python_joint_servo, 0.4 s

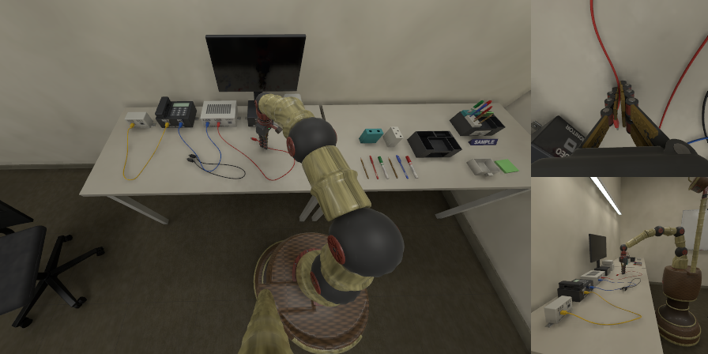R joints -15 15 63 43 1 58 -42, 675 176 23, 1 1 -100, -83 56 0, 2. Torso joints 79. Base. Camera 44 192 802, 48 -2 -88, -3 -100 0
arm.servo_j([-0.261, 0.256, 1.106, 0.750, 0.009, 1.012, -0.725])
arm.gripper.move(0.002)
torso.move(0.079)
base.move(0.000, 0.000, 0.000)

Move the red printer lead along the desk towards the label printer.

arm.servo_j([-0.186, 0.213, 1.123, 0.794, 0.009, 1.002, -0.725])
arm.gripper.move(0.000)
